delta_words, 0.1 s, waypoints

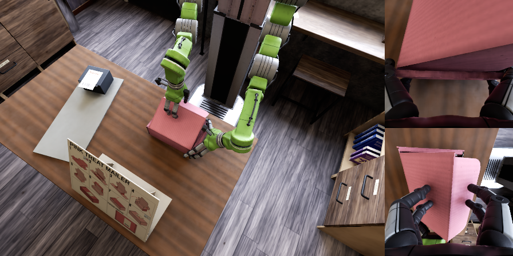R -43 736 480, -1 100 -1, 43 2 91, 71, tips 18 -43 147, 18 44 146, -18 43 147, -18 -43 146. L 48 841 371, -59 74 33, 49 0 87, 126, tips 18 99 129, 18 -102 129, -18 -83 140, -18 88 137. Base. Camera 880, 3 89 46, 100 -3 0

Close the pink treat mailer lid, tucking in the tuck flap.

R up 2 near 2 tipnear 3 cw 1 tipleft 2 close 3t500504500i500501501m500496500r500504501 L down 2 away 1 tipaway 0t500498502i500504503m500502501r500495503 B500500500
